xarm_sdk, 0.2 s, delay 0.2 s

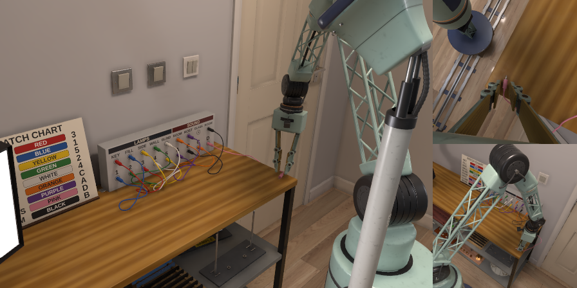R 552 -270 46, -5 12 -99, 95 32 0, 26. Camera -284 1011 849, 62 -66 -43, -71 -70 4
arm.set_servo_cartesian([551.6, -269.6, 46.3, -179.7, -7.6, 108.8])
arm.set_gripper_position(124)

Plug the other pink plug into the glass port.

arm.set_servo_cartesian([551.5, -270.1, 25.0, -180.0, -7.0, 108.9])
